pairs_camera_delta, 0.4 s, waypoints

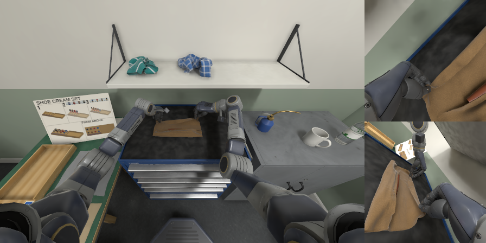R 88 -29 754, -32 50 81, -86 -51 -2, 0, tips 14 46 124, 23 48 125, 2 49 126, -13 46 122, -28 49 109. L -148 -9 807, 0 70 72, -17 71 -68, 0, tips 15 -40 125, 21 -54 126, 4 -54 125, -13 -50 122, -28 -52 110. Base. Head 0 46. Camera 1549, 0 -70 -72

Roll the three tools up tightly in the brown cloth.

R: grip=+1 thumb thumb_x=+5 thumb_y=+28 thumb_z=-14 index index_x=-5 index_y=-16 index_z=-8 middle middle_x=+3 middle_y=-11 middle_z=-6 ring ring_x=+0 ring_y=+0 ring_z=+0 little little_x=+0 little_y=+1 little_z=+0 | L: position x=+1 y=-1 z=+0 rotation rx=+0.1 ry=+0.0 rz=+0.0 thumb thumb_x=+2 thumb_y=-24 thumb_z=-9 index index_x=-1 index_y=+15 index_z=-5 middle middle_x=+1 middle_y=+8 middle_z=-2 ring ring_x=+0 ring_y=+3 ring_z=-1 little little_x=+0 little_y=+2 little_z=+0 | base forward=+0 left=+0 turn_left=+0.0
